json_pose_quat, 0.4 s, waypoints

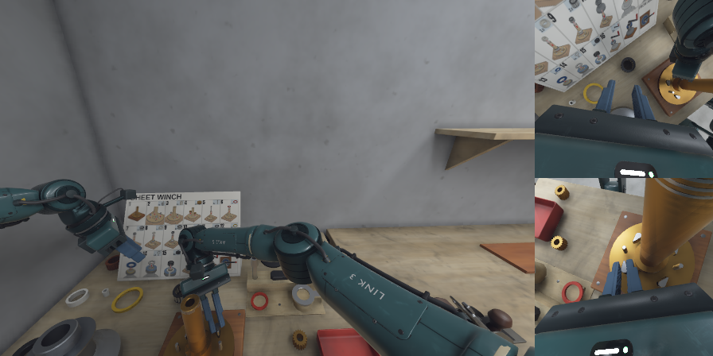R 429 2 70, -62 -18 -77, -28 96 0, 11. L 574 183 205, 18 -38 -91, -89 -45 1, 31. Base. Head -18 19. Camera 118 -28 542, 90 -28 -33, -30 -95 0
{"right": {"position": [0.429, 0.002, 0.070], "rotation": [0.338, 0.133, -0.930, 0.050], "gripper": 0.011}, "left": {"position": [0.574, 0.183, 0.205], "rotation": [0.119, 0.831, -0.513, 0.182], "gripper": 0.031}, "base": [0.000, 0.000, 0.000], "head": [-0.306, 0.340]}

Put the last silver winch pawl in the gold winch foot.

{"right": {"position": [0.429, 0.001, 0.061], "gripper": 0.000}, "left": {"position": [0.575, 0.183, 0.205]}}
